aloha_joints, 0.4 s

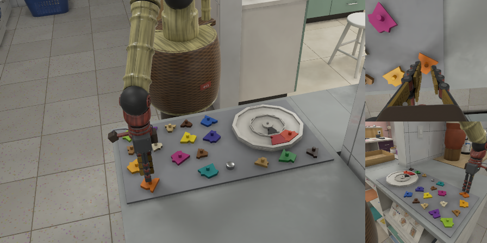R joints 45 50 16 65 1 49 -111, 558 -519 67, 1 0 -100, 91 -42 0, 22. Torso joints 316. Base. Camera 1355 -892 922, -67 44 -60, 58 81 -6
[0.781, 0.869, 0.281, 1.127, 0.010, 0.857, -1.929, 0.17, 0.316, 0.000, 0.000, 0.000]

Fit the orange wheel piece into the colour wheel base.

[0.779, 0.867, 0.284, 1.131, 0.010, 0.852, -1.927, 0.17, 0.316, 0.000, 0.000, 0.000]
